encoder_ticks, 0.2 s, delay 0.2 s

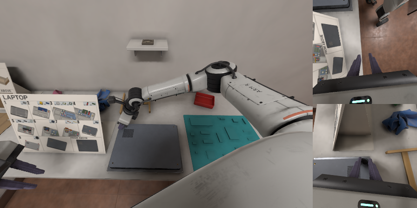R joints 80 23 -103 91 -108 47 19, 521 10 849, 26 37 -89, 82 -57 0, 28. L joints 75 73 -83 120 -97 86 118, 375 328 917, 0 0 -100, -94 33 0, 31. Torso joints 400. Base. Head -24 47. Camera 143 -32 1369, 62 -28 -73, -41 -91 0
2962,2314,871,3078,818,2586,2263,28,2904,2879,1104,3414,940,3029,3386,31,400,0,0,2048,1774,2582

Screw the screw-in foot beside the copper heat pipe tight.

2929,2285,941,2893,1133,2665,1574,28,2905,2879,1105,3414,941,3029,3386,32,400,0,0,2048,1775,2582
